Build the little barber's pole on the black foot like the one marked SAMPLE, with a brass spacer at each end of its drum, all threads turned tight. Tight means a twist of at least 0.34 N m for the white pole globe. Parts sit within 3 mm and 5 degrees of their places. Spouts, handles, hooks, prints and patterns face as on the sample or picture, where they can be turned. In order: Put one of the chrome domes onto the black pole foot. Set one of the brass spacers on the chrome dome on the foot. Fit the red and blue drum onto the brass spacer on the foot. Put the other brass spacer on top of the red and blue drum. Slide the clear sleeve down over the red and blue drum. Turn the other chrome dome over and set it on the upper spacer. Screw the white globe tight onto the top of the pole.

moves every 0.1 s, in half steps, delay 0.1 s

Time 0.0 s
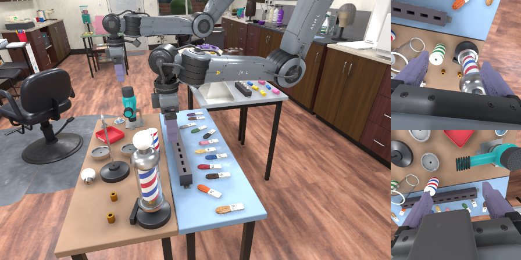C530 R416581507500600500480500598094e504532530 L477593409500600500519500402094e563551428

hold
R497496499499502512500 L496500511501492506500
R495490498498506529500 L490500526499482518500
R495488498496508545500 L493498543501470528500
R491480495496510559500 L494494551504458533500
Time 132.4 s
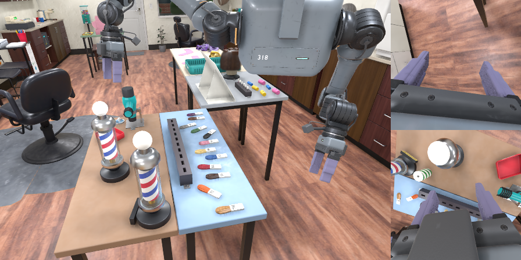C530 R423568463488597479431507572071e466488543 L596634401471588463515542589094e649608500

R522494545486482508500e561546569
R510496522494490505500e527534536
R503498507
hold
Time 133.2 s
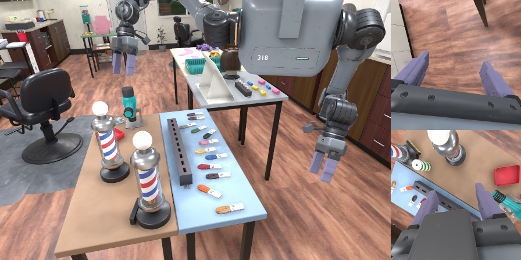C530 R428567474485593467421509561071e480496559 L596634401471588463515542589094e649608500

hold
hold
hold
hold
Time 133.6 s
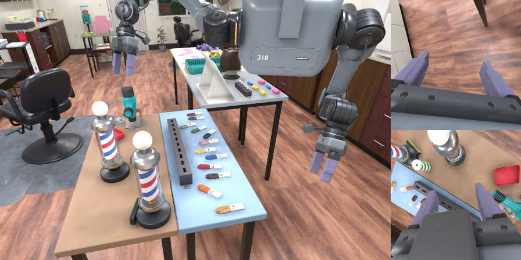C530 R428567473485593467421509561071e480496559 L596634401471588463515542589094e649608500

done
